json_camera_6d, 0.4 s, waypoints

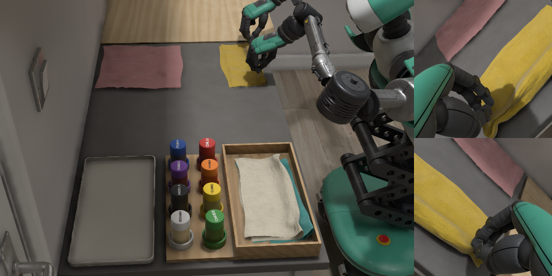R 144 -322 1716, -12 79 60, -96 6 -27, 0, tips 18 48 122, 23 54 125, 7 49 123, -10 43 56, -22 42 51. L 157 -206 1567, -7 77 63, 98 17 -10, 0, tips 17 -48 120, 24 -59 125, 6 -51 121, -10 -42 58, -22 -41 53. Base. Camera 863, 1 -78 -63
{"right": {"position": [0.144, -0.322, 1.716], "rotation": [0.248, 0.607, -0.755, -0.962, 0.061, -0.267], "gripper": 0.000, "thumb": [0.018, 0.048, 0.122], "index": [0.023, 0.054, 0.125], "middle": [0.007, 0.049, 0.123], "ring": [-0.010, 0.043, 0.056], "little": [-0.022, 0.042, 0.051]}, "left": {"position": [0.157, -0.206, 1.567], "rotation": [0.187, -0.615, 0.766, 0.980, 0.173, -0.100], "gripper": 0.000, "thumb": [0.017, -0.048, 0.120], "index": [0.024, -0.059, 0.125], "middle": [0.006, -0.051, 0.121], "ring": [-0.010, -0.042, 0.058], "little": [-0.022, -0.041, 0.053]}, "base": [0.000, 0.000, 0.000]}

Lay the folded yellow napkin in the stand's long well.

{"right": {"position": [0.144, -0.321, 1.716], "rotation": [0.248, 0.607, -0.755, -0.962, 0.061, -0.267], "gripper": 0.000, "thumb": [0.018, 0.066, 0.112], "index": [0.020, 0.041, 0.120], "middle": [0.005, 0.041, 0.118], "ring": [-0.010, 0.043, 0.055], "little": [-0.021, 0.041, 0.051]}, "left": {"position": [0.166, -0.206, 1.567], "rotation": [0.187, -0.615, 0.766, 0.980, 0.173, -0.101], "gripper": 0.037, "thumb": [0.014, -0.020, 0.124], "index": [0.024, -0.073, 0.126], "middle": [0.006, -0.072, 0.125], "ring": [-0.010, -0.041, 0.064], "little": [-0.021, -0.039, 0.059]}, "base": [0.000, 0.000, 0.000]}
